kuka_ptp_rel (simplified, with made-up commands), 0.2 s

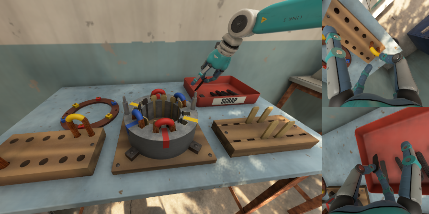R joints 70 36 -70 58 -98 56 -2, 651 -191 929, 34 24 -91, -73 -54 -41, 1, tips 0 -7 123, 75 0 122, 0 7 124, -75 0 122. L joints 65 95 -75 139 -91 73 -115, 292 353 1003, -1 0 -100, -100 -10 1, 26, tips 0 20 123, 94 0 111, 0 -20 123, -94 0 110. Torso joints 517. Base. Head 0 36. Camera 164 0 1127, 81 0 -58, 0 -100 0

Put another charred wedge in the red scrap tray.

R: PTP_REL {A1 1.67, A2 0.94, A3 -0.08, A4 2.52, A5 0.15, A6 2.40, A7 1.76}
R: GRIP(4.7)
R: SET_thumb({thumb_x 0.0, thumb_y -3.8, thumb_z 0.1})
R: SET_middle({middle_x 0.0, middle_y 4.0, middle_z 0.2})
L: PTP_REL {A1 -0.03, A2 0.05, A3 -0.01, A4 -0.01, A5 0.00, A6 -0.05, A7 -0.06}
L: GRIP(26.3)
